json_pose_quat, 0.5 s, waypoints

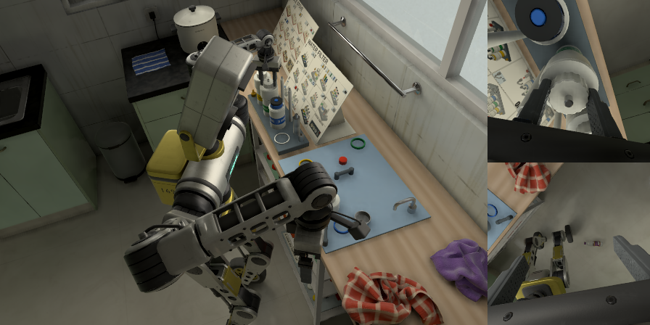R 368 -270 479, 0 0 -100, 0 -100 0, 110. L 55 644 201, 0 0 -100, -100 5 0, 46. Base. Camera 412 -639 1158, -26 63 -74, 96 26 -12
{"right": {"position": [0.368, -0.270, 0.479], "rotation": [0.000, -1.000, 0.000, 0.000], "gripper": 0.110}, "left": {"position": [0.055, 0.644, 0.201], "rotation": [0.000, 0.689, -0.725, 0.000], "gripper": 0.046}, "base": [0.000, 0.000, 0.000]}

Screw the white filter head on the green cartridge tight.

{"left": {"position": [0.055, 0.645, 0.198], "rotation": [-0.002, 0.486, -0.874, -0.002], "gripper": 0.058}}
